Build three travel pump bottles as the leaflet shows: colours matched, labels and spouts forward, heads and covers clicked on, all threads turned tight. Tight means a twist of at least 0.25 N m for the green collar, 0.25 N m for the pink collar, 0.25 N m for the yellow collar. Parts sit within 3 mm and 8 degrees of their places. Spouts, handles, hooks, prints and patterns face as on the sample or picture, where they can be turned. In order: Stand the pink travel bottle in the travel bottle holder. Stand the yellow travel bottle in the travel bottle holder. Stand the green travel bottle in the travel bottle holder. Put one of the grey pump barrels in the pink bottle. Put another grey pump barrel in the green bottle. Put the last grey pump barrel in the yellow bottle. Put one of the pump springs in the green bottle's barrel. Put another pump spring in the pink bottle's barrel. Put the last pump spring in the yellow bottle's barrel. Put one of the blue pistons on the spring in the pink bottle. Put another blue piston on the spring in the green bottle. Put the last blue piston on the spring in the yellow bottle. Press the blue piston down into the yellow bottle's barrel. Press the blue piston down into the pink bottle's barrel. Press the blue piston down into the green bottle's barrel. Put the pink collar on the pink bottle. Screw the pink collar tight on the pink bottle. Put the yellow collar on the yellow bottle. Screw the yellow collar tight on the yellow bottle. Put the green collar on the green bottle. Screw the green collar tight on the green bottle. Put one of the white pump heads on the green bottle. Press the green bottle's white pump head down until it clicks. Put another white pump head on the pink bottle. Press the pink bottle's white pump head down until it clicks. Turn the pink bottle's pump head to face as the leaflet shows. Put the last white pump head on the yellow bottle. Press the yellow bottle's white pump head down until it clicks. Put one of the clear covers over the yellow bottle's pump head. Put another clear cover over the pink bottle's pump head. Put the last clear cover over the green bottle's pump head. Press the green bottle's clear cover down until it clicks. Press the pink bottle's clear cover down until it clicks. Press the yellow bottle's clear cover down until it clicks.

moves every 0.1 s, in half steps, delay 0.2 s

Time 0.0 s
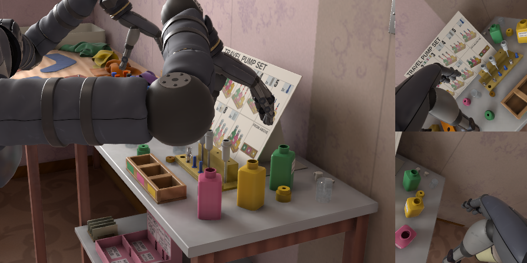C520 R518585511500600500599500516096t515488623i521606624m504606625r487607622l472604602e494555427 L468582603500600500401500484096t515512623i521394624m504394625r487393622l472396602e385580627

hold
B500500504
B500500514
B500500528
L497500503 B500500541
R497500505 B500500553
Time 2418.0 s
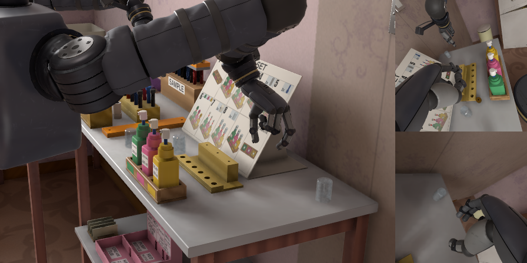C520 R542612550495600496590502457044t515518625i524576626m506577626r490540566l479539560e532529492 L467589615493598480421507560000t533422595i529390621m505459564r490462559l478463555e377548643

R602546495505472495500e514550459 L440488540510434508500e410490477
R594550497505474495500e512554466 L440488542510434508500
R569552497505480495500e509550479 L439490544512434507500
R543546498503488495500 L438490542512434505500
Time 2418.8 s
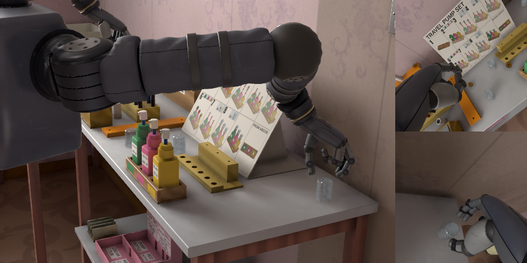C520 R572628548501600499599499485044t515518625i524576626m506577626r490540566l479539560e538547479 L440584634498600493406496466000t533422595i529390621m505459564r490462559l478463555e340547633

L453500535508446500500
L467502525506460500500
L483502513502480501500
L495500503500494502500
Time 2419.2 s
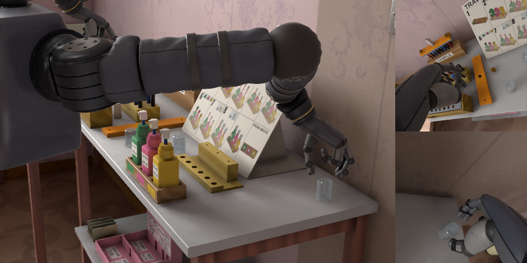C520 R572628548501600499599499485044t515518625i524576626m506577626r490540566l479539560e538547479 L429583642501600499429500430000t533422595i529390621m505459564r490462559l478463555e332551628

hold
L500500500
R500502500
R500516502
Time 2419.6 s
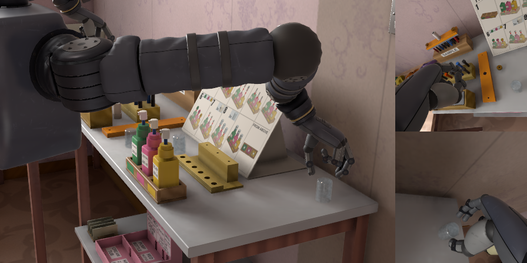C520 R572628549501600499599499485044t515518625i524576626m506577626r490540566l479539560e538547479 L428584643500600500433500426000t533422595i529390621m505459564r490462559l478463555e331551628

R500528502
R500534502
R500532500
R500520500
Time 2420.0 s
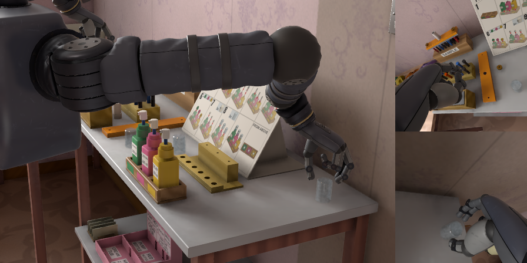C520 R572632549501600499599499485044t515518625i524576626m506577626r490540566l479539560e538548480 L428584643500600499433500426000t533422595i529390621m505459564r490462559l478463555e331551628

hold
hold
hold
Rt500508500i500495500m500494500
hold
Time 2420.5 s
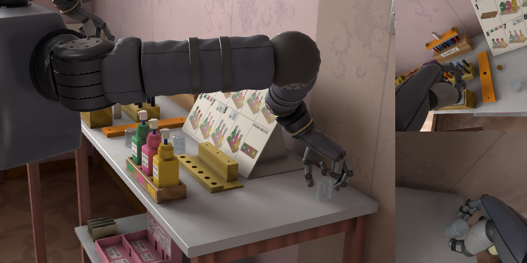C520 R572636549501600500599499485044t515518625i524576626m506577626r490540566l479539560e538551481 L428584643500600499433500426000t533422595i529390621m505459564r490462559l478463555e331551628

Rt500507500i500495500m500494500
Rt500506500i500494500m500494500
Rt500501500m500499500
Rt500503499i500499500m500498499
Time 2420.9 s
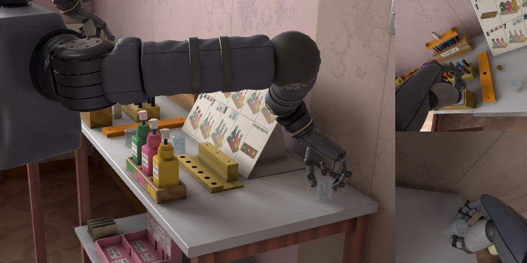C520 R572636549501600500599499485031t515525625i524571626m506571626r490540566l479539560e538551481 L428584643500600499433500426000t533422595i529390621m505459564r490462559l478463555e331551628

Rt500509497i499498499m500496498r500500499l500500499
Rt501515497i499495499m500494498r500500497l500500497
Rt501517496i499493498m500492498l501500497
Rt501515496i499492498r500500497
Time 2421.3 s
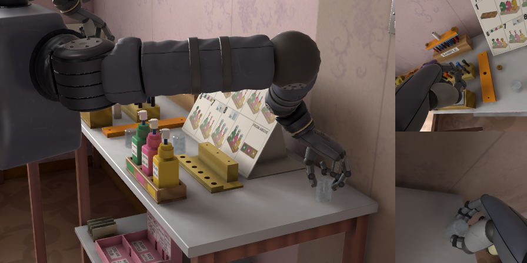C520 R572636549501600500599499485029t515526624i524569626m506570625r490540565l479539559e538551481 L428584643500600499433500426000t533422595i529390621m505459564r490462559l478463555e331551628

R498490500m500491497r500500497l501501497
R498474499
R484452500m500492497r500500497l500500498
R461432502r500500497l500500498
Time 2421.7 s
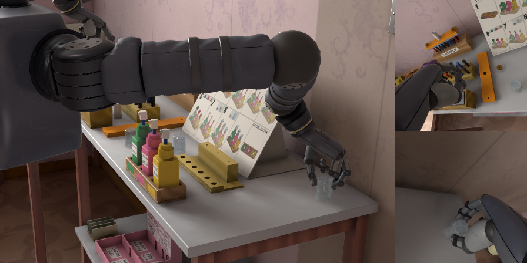C520 R572634549501600499599499485028t515526624i524569625m506569626r490540561l479540555e538550481 L428584643500600499433500426000t533422595i529390621m505459564r490462559l478463555e331551628

R437424503
R420428504
R410436504r500501498l500501498
R404442504
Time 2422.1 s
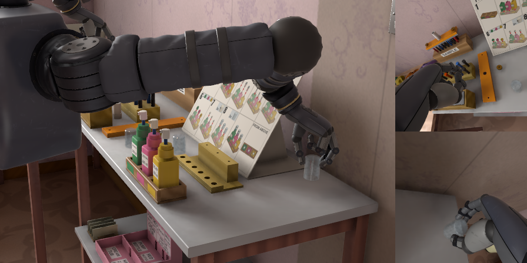C520 R562620549502600500599498485028t515526624i524569625m506569625r490540558l479540553e537544478 L428584643500600499433500426000t533422595i529390621m505459564r490462559l478463555e331551628

R402448504e492464517
R400452505r499502499l500501499e492464525
R396456505e492468533
R394460504e489470540
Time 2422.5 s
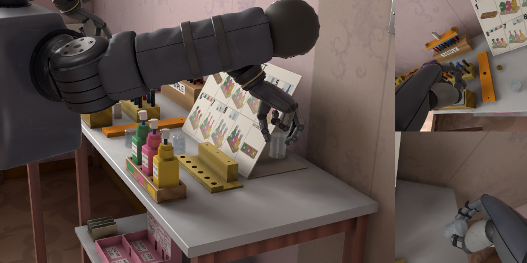C520 R542608550502600500599498485028t515526624i524569625m506569625r490541557l478541551e536537479 L428584643500600499433500426000t533422595i529390621m505459564r490462559l478463555e331551628

R394462504e486468549
R394464504e477454557
R392466506e465436565
R390470505e450424570
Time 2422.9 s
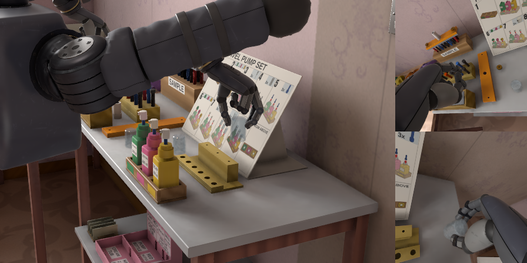C520 R520599551502600500599498485028t515526624i524569625m506569625r490543556l478542551e533530487 L428584643500600499433500426000t533422595i529390621m505459564r490462559l478463555e331551628

R390474505e444430572
R390478505e432432575
R402488504e437448568
R424502503e453476557
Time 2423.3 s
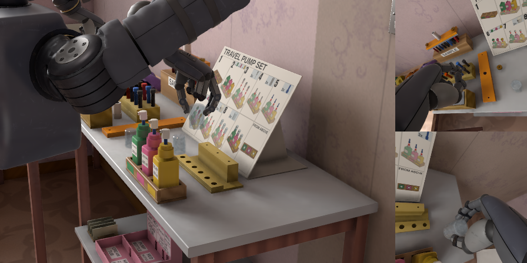C520 R496593551502600500599498485027t515526624i524569625m506569625r490543556l478542551e524516502 L428584643500600499433500426000t533422595i529390621m505459564r490462559l478463555e332551628

R451508502
R480506501
hold
hold
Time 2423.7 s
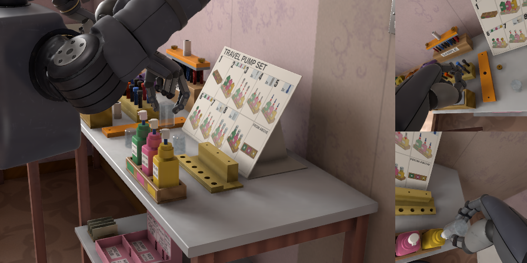C520 R482593552502600500599498485027t515526624i524569625m506569625r490543556l478542551e513509514 L427584643500600499433500426000t533422595i529390621m505459564r490462559l478463555e331551628

hold
R498514499
R496530499t502515496
R498542499
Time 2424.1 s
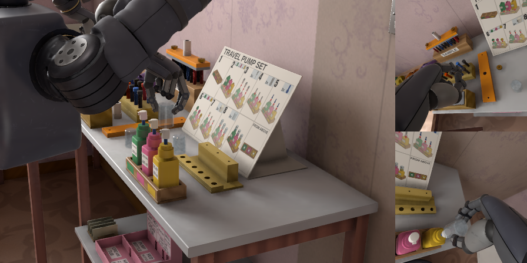C520 R482593552501600500599499485027t515526624i524569625m506569625r490543556l478542551e513509514 L428584643500600499433500426000t533422595i529390621m505459564r490462559l478463555e331551628

R500546500
R502538500
R502524500
R500518500
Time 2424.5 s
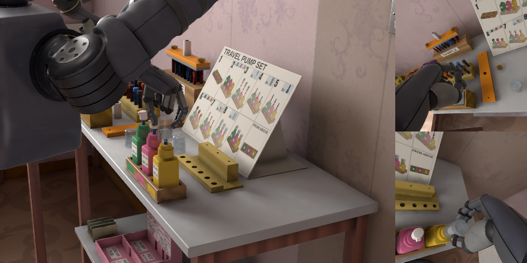C520 R482602552501600499599499485027t516526624i524569625m506569625r490543556l478542551e513513519 L428584643500600499433500426000t533422595i529390621m505459564r490462559l478463555e331551628

R500516500
R500510500
hold
hold
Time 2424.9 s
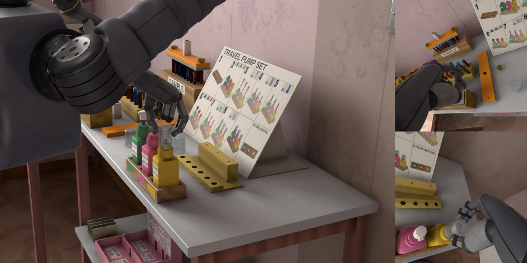C520 R482606552501600500599499485027t516526624i524569625m506569625r490543556l478542551e513516522 L428584643500600499433500426000t533422595i529390621m505459564r490462559l478463555e331551628

hold
Rt501512498i499495499m499494499
Rt500504499i500498499m500498499
Rt500499500i500501500m500501500
Rt500498500i500502500m501502500
Rt500497500i500503500m500503500
Rt500496500i500504500m500504500
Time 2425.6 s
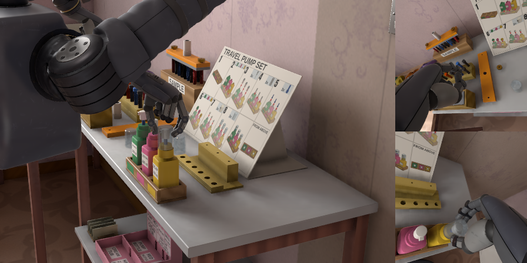C520 R482606552501600500599499485030t516525625i524570625m506570625r490543556l478542551e513516522 L428584643500600499433500426000t533422595i529390621m505459564r490462559l478463555e331551628

Rt500493500i500505500m500506500r500500503l500499504
Rt500495500m500504500r500499504l500499503
Rr500498507l501498505
Rr500499504l500500503
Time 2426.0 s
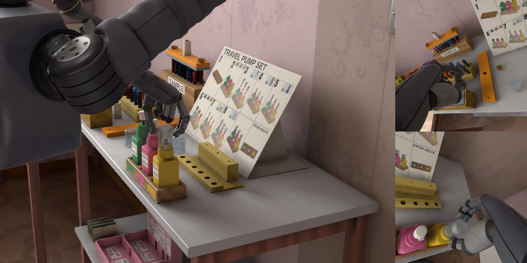C520 R482606552501600500599499485039t516520625i524574625m506575625r490542557l478541552e513517522 L428584643500600499433500426000t533422595i529390621m505459564r490462559l478463555e331551628

R500496500r500501503l500501503
R500476500r500500502l500500502
R501458506500498500500r500500502
R503456536500488500500
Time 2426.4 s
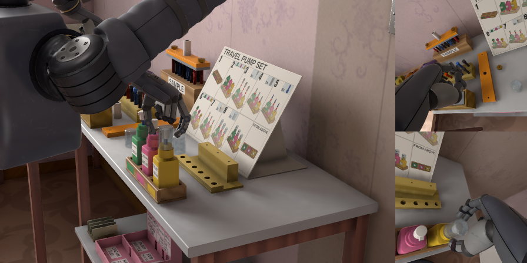C520 R482606552501600499599499485044t515517625i524576625m506577625r490541563l478540557e513516522 L428584643500600499433500426000t533422595i529390621m505459564r490462559l478463555e331551628

R506466573500478500500r500499501l501500501e488486503
R508490597500470500500r500499501
R510514607500468500500
R509532609500468500500r500500501l500499501
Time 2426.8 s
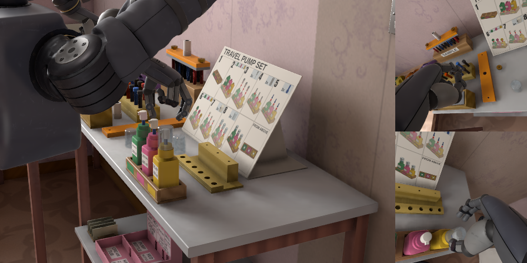C520 R483598559501600500600499493044t515517625i524576625m506577625r490541565l478540558e512513519 L428583643500600500433500426000t533422595i529390621m505459564r490462559l478463555e331551628

R510538607502468500500
R509544603502468500500
R507548601502468500500
R506552599502468501500
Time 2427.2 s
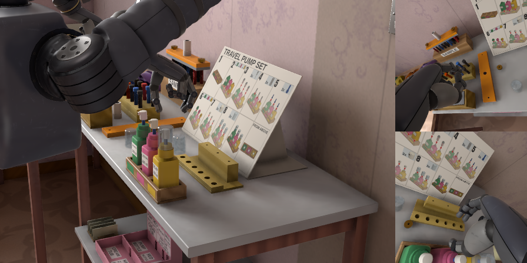C520 R485603583501600499599499517044t515517625i524576625m506577625r490540566l478539559e510519528 L428584643500600499433500426000t533422595i529390621m505459564r490462559l478463555e331551628

R506556597502470501500e499574537
R508564591502472500500e509606535
R508572582502474500500e511616526
R504568559502480501500e505606519
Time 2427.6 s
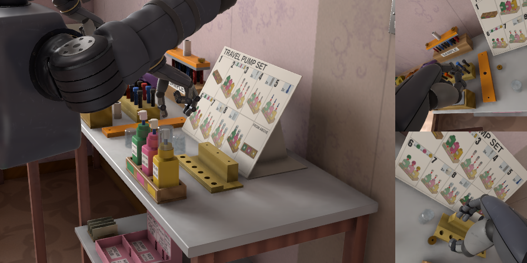C520 R486613604501600499592499539044t515517625i524576625m506577625r490540566l478539559e508531537 L428584643500600500433500426000t533422595i529390621m505459564r490462559l478463555e331551628

R501556535502488500500e507588504
R500532515e506554499
R500514502e503520497
hold
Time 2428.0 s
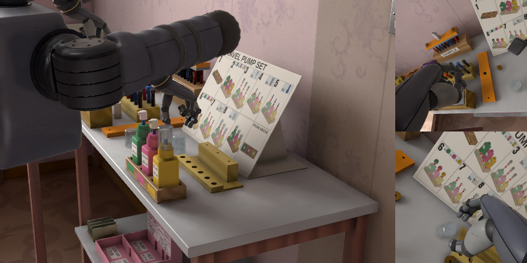C520 R487627618501600499586500552044t515517625i524576625m506577625r490540566l478539559e509553541 L428584643500600499433500426000t533422595i529390621m505459564r490462559l478463555e331551628

hold
R498514500502500501500e503520497 Le500500500
R498528500e505542495
R500536498e504554493
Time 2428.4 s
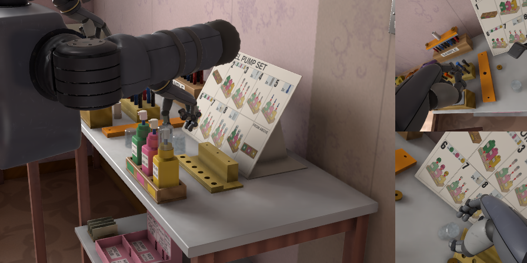C520 R488628618501600500585499552044t515517625i524576625m506577625r490540566l478539559e510556541 L428584643500600499433500426000t533422595i529390621m505459564r490462559l478463555e331551628

R500532500e499548496
R500520500e501528496
Re501508498
hold
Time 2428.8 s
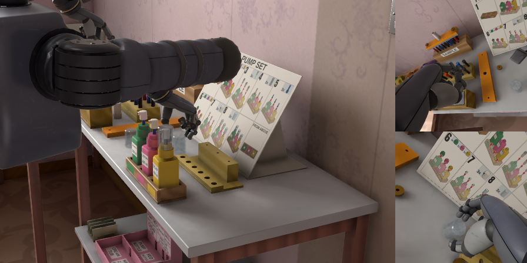C520 R487635618501600501585499552044t515517625i524576625m506577625r490540566l478539559e510565540 L428584643500600499433500426000t533422595i529390621m505459564r490462559l478463555e331551628

hold
Rt500505500i500496500m500495500
Ri500495500
Rt499505500i500495500m500495500
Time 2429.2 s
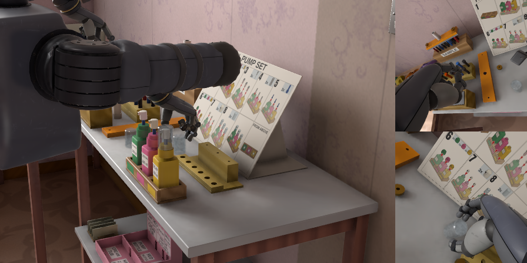C520 R487636618501600501585499552044t515517625i524576625m506577625r490540566l478539559e510566540 L428584643500600499433500426000t533422595i529390621m505459564r490462559l478463555e331551628

Rt499505500i500495500m500495500
Rt500505500i500495500m500495500
Rt500505500i500495500m500494500
Rt500504499i500499500m500498499
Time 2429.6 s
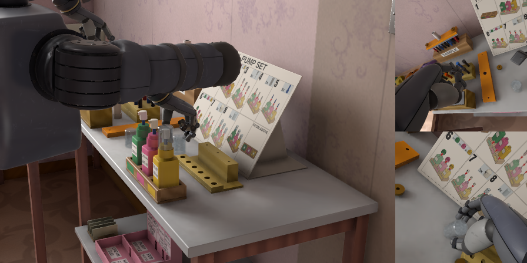C520 R487636618501600501585499552032t515523625i524570625m506570626r490540566l478539559e510566540 L428584643500600499433500426000t533422595i529390621m505459564r490462559l478463555e331551628

Rt501510497i499498499m500497498r500500498l501500499
Rt501515496i499495498m500495497r500500497l501500497
Rt501515496i499493498m500493497r500500497
R500498500m500492498r500500497l501500497
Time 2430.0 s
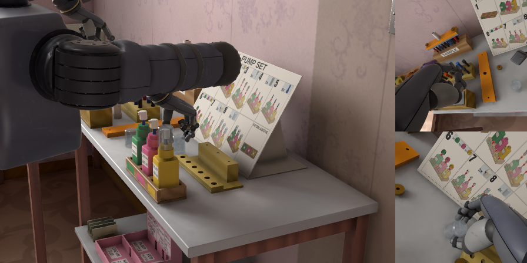C520 R487636618501600501585499552029t515525625i524569626m506569625r490540566l479539559e510566540 L428584643500600499433500426000t533422595i529390621m505459564r490462559l478463555e331551628

R500486498r500500497
R499468496r500500497l501501498
R497444486r500500497l500500498
R494424477
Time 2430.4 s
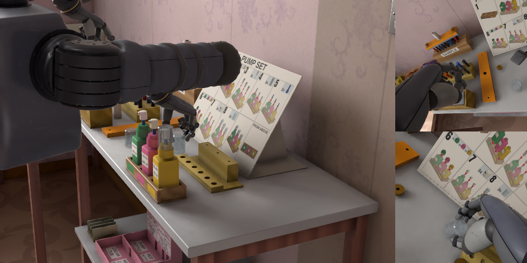C520 R487635618501600501585499552028t515526624i524569625m507569625r490540562l479539556e510566540 L428584643500600499433500426000t533422595i529390621m505459564r490462559l478463555e331551628

R490416461r500501497l500500498
R486418446
R484424436
R482430428r500501499l500501499
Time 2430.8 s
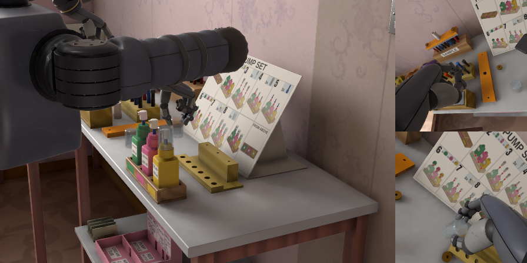C520 R486620613501600501585499552028t515526624i524569625m507569625r490540559l479539553e514557537 L428584643500600499433500426000t533422595i529390621m505459564r490462559l478463555e331551628

R479438423e525470467
R478442419e521468468
R479448417r499501499l500501499e513442468
R477452415e508424465
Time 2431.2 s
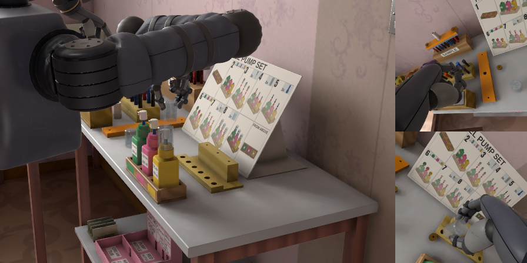C520 R482605598501600502585498552028t515526624i524569625m507569625r490541557l479540552e520548530 L428584643500600499433500426000t533422595i529390621m505459564r490462559l478463555e331551628

R476458411e497412464
R476468411e495418462
R482484428e497450472
R487500450e496470484
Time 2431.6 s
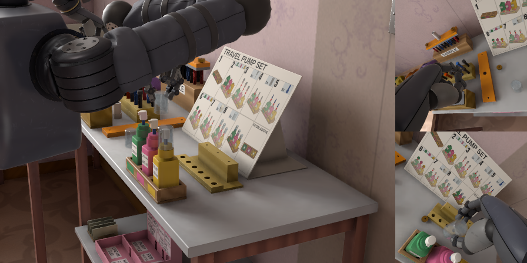C520 R477594580501600502585498552028t515526624i524569625m507569625r490542556l478541551e522533522 L428584643500600499433500426000t533422595i529390621m505459564r490462559l478463555e331551628

R494506475e494480493
R498504492e498494499
R500500500498500500500
hold
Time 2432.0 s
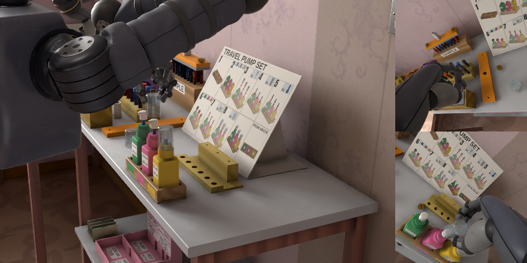C520 R474593568501600502585498552028t515526624i524569625m507569625r490542556l478541551e521525518 L428584643500600499433500426000t533422595i529390621m505459564r490462559l478463555e331551628

R500502498
R499516496
R499530496
R500540498
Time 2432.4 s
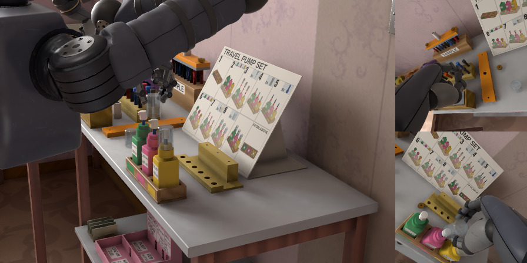C520 R474593568501600501585499552028t515526624i524569625m507569625r490542556l478541551e521526518 L428584643500600499433500426000t533422595i529390621m505459564r490462559l478463555e331551628

R500544500
R502538500
R502526500
R500518500
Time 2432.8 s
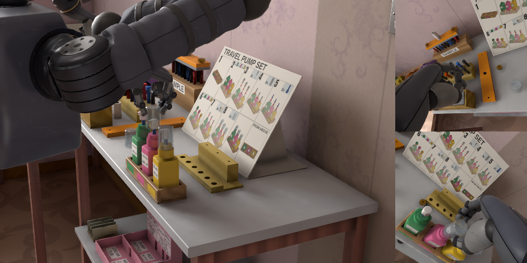C520 R474601568501600501585499552028t515526624i524569625m507569625r490542556l478541551e521530521 L428584643500600499433500426000t533422595i529390621m505459564r490462559l478463555e331551628

R500516500t500513497m499492497r500501499
R500510500
hold
hold
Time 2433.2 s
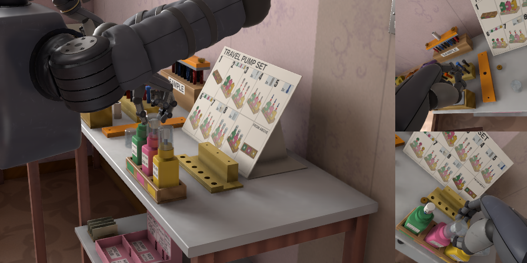C520 R474605568501600501585499552027t515525624i524568625m506568625r490542556l478541551e522532522 L428584643500600499433500426000t533422595i529390621m505459564r490462559l478463555e331551628

Rt500511497i500496499m500496499 L489502513500498500500
R501502498t500504499i500499500m500499500 L474502527500494500500
R500484498t500499500i500501500m500501500 L458508546500490500500
R498462507t500498500i500503500m500502500 L446516557500488500500
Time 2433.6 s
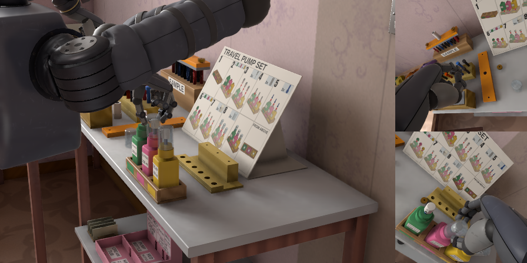C520 R474605568501600501585498552028t515524624i524567625m506567624r490543556l478541551e521532522 L427584644500600500433500425000t533422595i529390621m505459564r490462559l478463555e331551628

R488456536500492500500t500497500i500503500m500503500 L441522562500488500500
R477464566500484498500t500496500i500504500m500504500 L439524563500488500500
R469490588500478500500t500495500i500505500m500505500r500498504l500500503 L441530562500488500500
R467514599500476500500m500504500r500499503l500499503 L446536557500488500500
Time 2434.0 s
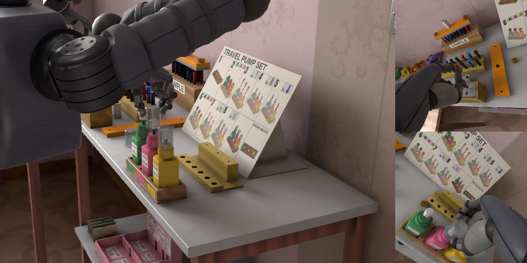C520 R473599571501600501584499554033t515522624i524570625m506570625r490543556l478541551e521529522 L416587655500600499440500420000t533422595i529390621m505459564r490462559l478463555e323557622

R468530601500474500500i500503501m500503501r500498506l501498506 L461536541500492502500e483520480
R467538599500474500500r500499504l500499504 L475530525502496501500
R469544597502476501500l500500503 L490516511
R468548595502476501500r500500502l500500502e471568549 L497506503500498500500
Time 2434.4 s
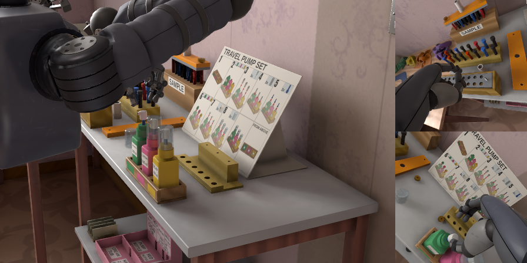C520 R466600591501600500574499568043t514517624i524575625m506575625r490541560l478540554e514532532 L405594667500600499446499416000t533422595i529390621m505459564r490462559l478463555e318561617

R468552593502478501500r500500502e476602545
R469558590502478501500r500500502e473620540
R472566585502478500500r500500502l501500501e467618531
R473570575502480500500r500500502e459612525
